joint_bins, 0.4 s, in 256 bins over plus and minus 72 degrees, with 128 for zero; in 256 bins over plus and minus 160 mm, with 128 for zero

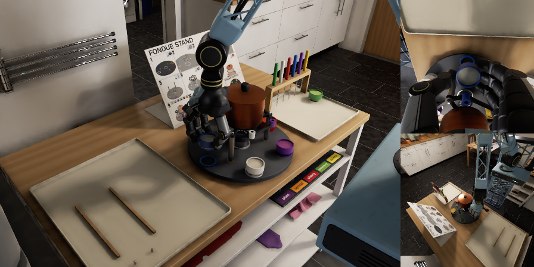R joints 26 41 28 120 -40 28 39, 622 -19 114, 2 1 -100, 99 -11 2, 52, tips 0 -36 176, 30 31 177, 0 39 179, -30 31 178. Torso joints 644. Camera 71 637 727, 55 -61 -57, -74 -67 0

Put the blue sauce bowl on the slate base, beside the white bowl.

125 131 124 128 126 125 130 61 128 129 128 128 128 128 128 127 127 128 128 128 128
